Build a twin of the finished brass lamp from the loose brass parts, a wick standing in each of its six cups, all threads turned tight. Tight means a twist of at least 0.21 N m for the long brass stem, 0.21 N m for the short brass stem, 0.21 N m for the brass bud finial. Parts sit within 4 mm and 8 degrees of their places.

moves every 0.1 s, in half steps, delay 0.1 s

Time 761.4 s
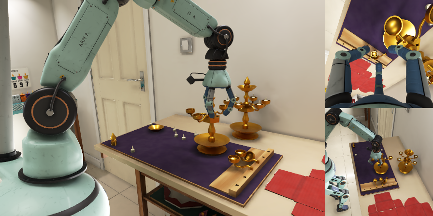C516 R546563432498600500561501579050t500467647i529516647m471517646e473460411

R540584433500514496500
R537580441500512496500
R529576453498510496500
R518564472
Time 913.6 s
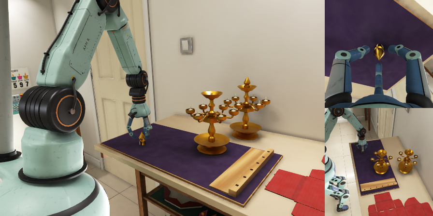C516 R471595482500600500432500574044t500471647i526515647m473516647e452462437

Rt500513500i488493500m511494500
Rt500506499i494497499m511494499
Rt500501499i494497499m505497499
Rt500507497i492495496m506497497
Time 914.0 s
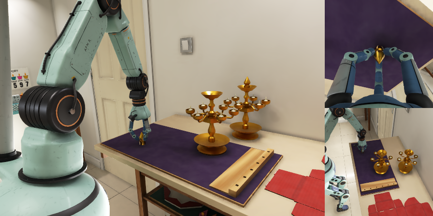C516 R471596482501600500432500574025t500480647i518510648m482510647e452462438

Rt500518492i479488488m518490489
Rt500525488i472484481m526485483
Rt500523487i472483480m526485482
Rt500522488i472482480m526484482
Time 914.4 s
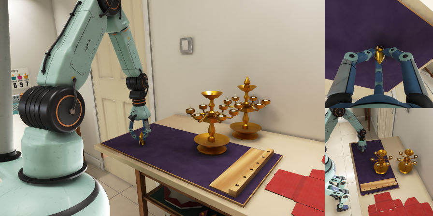C516 R471596482501600500432500574021t500483646i516510647m483510646e452462438

hold
Rt500522488
Ri471482480m527484482
Rt500523487i471481478m527484481
Ri470481478m528484481
R500494500t500524486m528483480
R502474499i469480477m529483479
R508450498500498500500t500525486i469480476
R529432491500488500500i468480475m530482478
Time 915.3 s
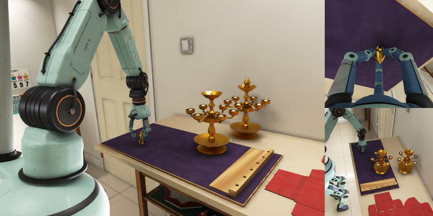C516 R472593482501600500432500573021t500483646i516510647m483510646e451459434

R552422485500478500500t500526484i467479473m531482476
R569418481498470501500
R577420480498466501500i467479474m531482477
R580422478500466500500t500527484i466479473m531482476
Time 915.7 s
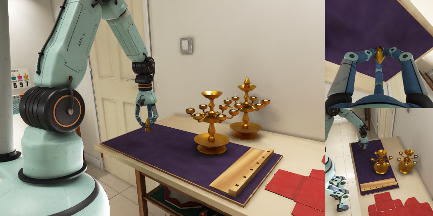C516 R484575478500600500420500560021t500483646i516510647m484510646e450454423

R580422478500466500500i466478472m532481476
R580422478499466498500
R580422478499466498500
R578422479499466498500
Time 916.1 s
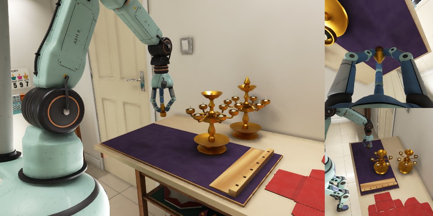C516 R501558473500600500407500537021t500483646i516510647m484510646e451452418

R580422478499464498500
R582422477500464500500
R582422477500466500500
R584424476499466498500i465481473m533485476
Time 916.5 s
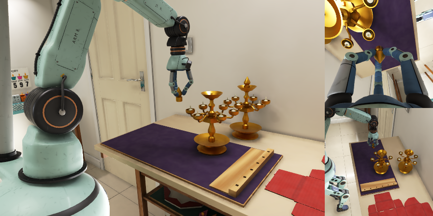C516 R519541468500600501401500511021t500484646i518508647m483508646e455453416

R586432476499466498500
R586460476499468498500
R581490476499472498500
R554516484500482500500t500525485i465482474m533486477
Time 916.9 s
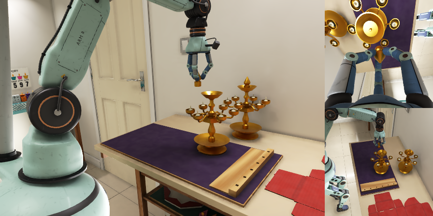C516 R537529462500600500401500486020t500484646i518509647m483508646e466458418

R523530494500492500500
R506520499
R500506500
hold
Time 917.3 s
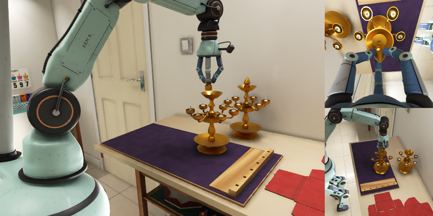C516 R543533461500600500402500480021t500484646i517509647m483508646e468459419

hold
hold
Ri465482473m534487477
hold
hold
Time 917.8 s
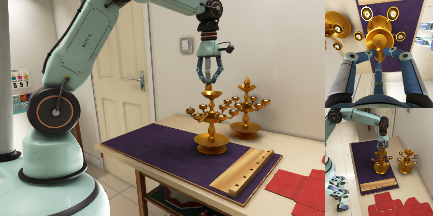C516 R543533461500600500402500480020t500484646i518509647m483509646e468459418

R501498497
R503500497
R505502496497500499500
R506502495
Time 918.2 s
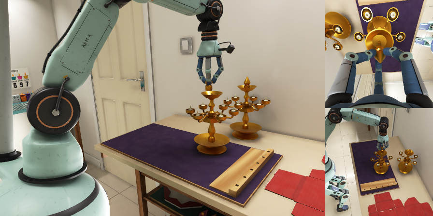C516 R543534460501600499402500480020t500484646i518509647m483509646e469460419

R506502493498500501500
R506502493498500501500
R506502493497500499500t501524486i464483473m534487477
R506502493496500500500
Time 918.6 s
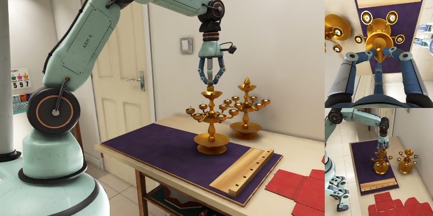C516 R545534459501600498402500480020t500484646i518509647m483509646e469460419

R505504496
R502506499
R500506500
R498506501t501523487m534488477
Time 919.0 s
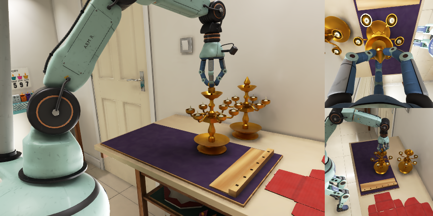C516 R545536458500600496402500480020t500484646i518509647m483509646e470461419

R500508500
R500510500
R499510498
R500508500t501522487
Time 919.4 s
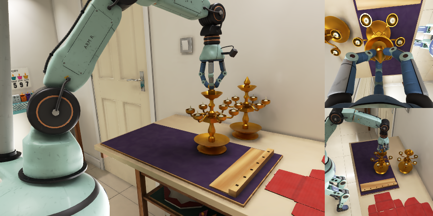C516 R545538458500600496402500480020t500485646i518509647m483509646e471461419

R500506500
hold
hold
R499502498500548500500t501524486i460481468m537486474
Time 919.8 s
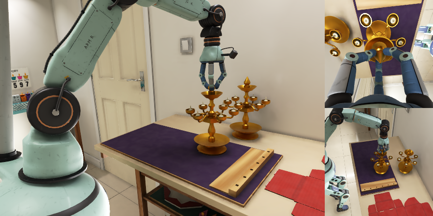C516 R545539458500600496402500480021t500484646i518509647m483509646e471461419

R498502496500598500500
R498502496500614500500t501525485i460482468m537486473
R498502496500618500500
R498502496500620500500
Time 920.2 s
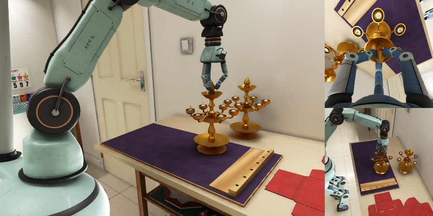C516 R545539458498600498418500557020t500485646i518509647m483509646e471461419

R497502497500616500500
R497502497500616500500
R497502497501616502500t501524486
R496502500501618502500
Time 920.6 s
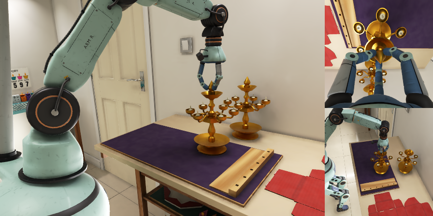C516 R545539457497600501492499600020t500485646i518510647m483510646e471461418

R496502500500616500500
R496502500500616500500
R496502502500616500500
R496502502501616502500
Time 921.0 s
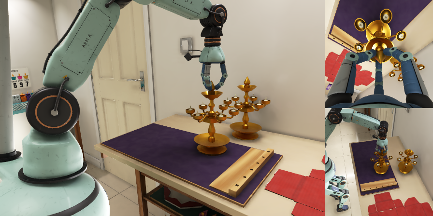C516 R544539457499600503573498568020t500485646i518510647m483510646e469459417

R496500502501614502500
R499500503500616500500t501523487
R499502503500616500500
R499502503500616500500
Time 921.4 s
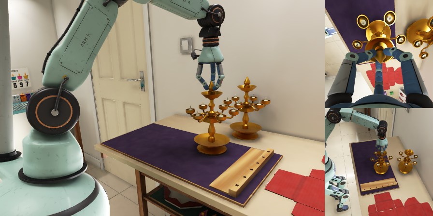C516 R544539458502600503599498487020t500485646i518510647m484510646e468458417

R499502503501616502500t501523487i459482467m537486473
R501502502500618500500
R501502502500618500500
R501502502500616500500
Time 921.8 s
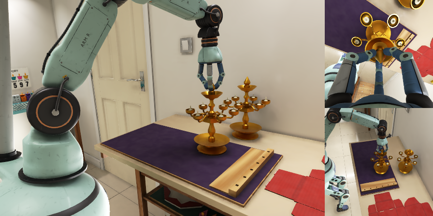C516 R544539459504600501552499415020t500485646i518510647m484510646e467459418

R503502501500616500500t501522487m538486472
R502502499500618500500
R502502499500616500500
R502502499500618500500
